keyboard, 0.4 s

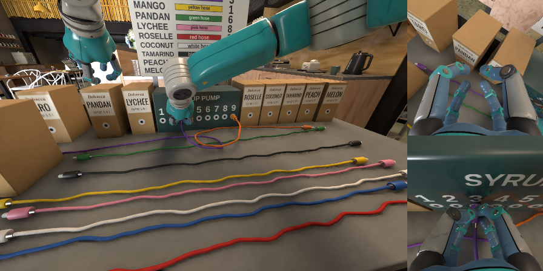R -82 185 497, -14 68 72, 78 53 -34, 5, tips 0 -2 120, 7 0 122, 0 17 122, -16 0 122. L -263 29 400, -42 66 62, 13 -64 76, 25, tips 0 19 123, 19 0 123, 0 -19 123, -20 0 124. Base. Head -20 27. Camera 249, 0 46 89, 100 0 0

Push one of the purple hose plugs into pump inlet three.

R> d1 r1 s5 z11 thumb 0 -12 4 index 17 0 5 middle 0 15 5 ring -16 0 5 L> x1
